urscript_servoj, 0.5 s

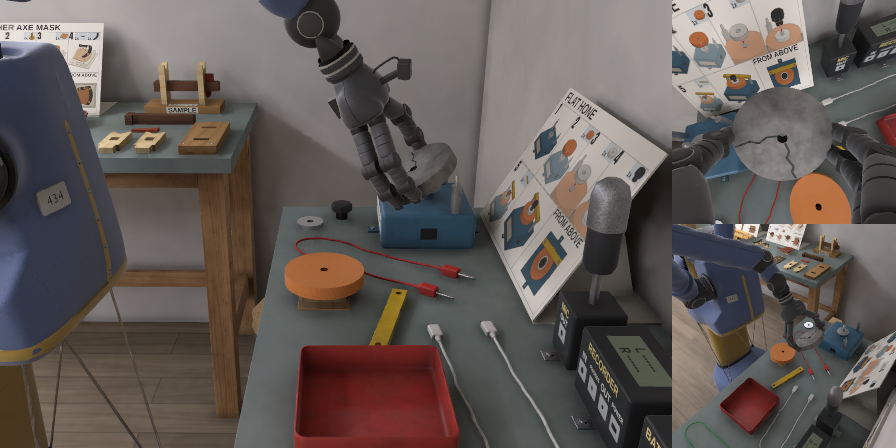R joints 151 24 -129 122 -46 9 -74, 735 -40 209, 53 15 -83, -12 -96 -25, 114, tips 0 -73 177, 15 65 178, -15 63 178. Torso joints 466. Base. Camera 773 -1031 538, -14 91 -39, 99 15 0
servoj([2.6401, 0.4266, -2.2489, 2.1210, -0.8097, 0.1575, -1.2966])
rq_move(64)
set_thumb([0.000, -0.073, 0.177])
set_index([0.015, 0.065, 0.178])
set_middle([-0.015, 0.063, 0.178])
set_torso([0.466])
set_base([0.000, 0.000, 0.0000])

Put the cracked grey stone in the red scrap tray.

servoj([2.5472, 0.6201, -2.1663, 2.1184, -1.0800, 0.2199, -1.3076])
rq_move(89)
set_thumb([0.000, -0.043, 0.177])
set_index([0.015, 0.041, 0.178])
set_middle([-0.015, 0.041, 0.178])
set_base([0.000, 0.000, -0.0002])
